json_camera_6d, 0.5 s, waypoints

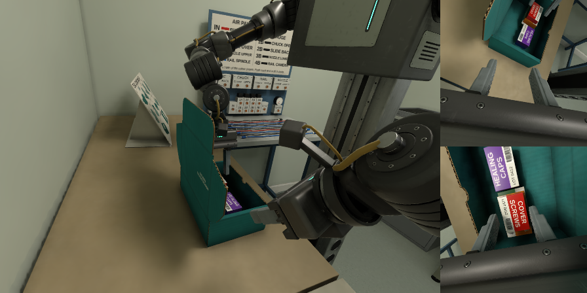R -9 74 596, 1 98 19, -91 9 -41, 49. L 85 98 334, -36 37 86, 80 -34 49, 53. Base. Camera 394, 10 -91 -41
{"right": {"position": [-0.009, 0.074, 0.596], "rotation": [0.420, 0.169, -0.891, -0.907, 0.094, -0.410], "gripper": 0.049}, "left": {"position": [0.085, 0.098, 0.334], "rotation": [-0.468, -0.867, 0.170, 0.805, -0.339, 0.487], "gripper": 0.053}, "base": [0.000, 0.000, 0.000]}

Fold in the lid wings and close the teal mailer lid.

{"right": {"position": [-0.040, -0.019, 0.637], "rotation": [0.241, -0.040, -0.970, -0.962, 0.122, -0.244], "gripper": 0.043}, "left": {"position": [-0.013, 0.097, 0.299], "rotation": [-0.123, -0.992, -0.018, 0.900, -0.119, 0.419], "gripper": 0.058}, "base": [0.000, 0.000, 0.000]}
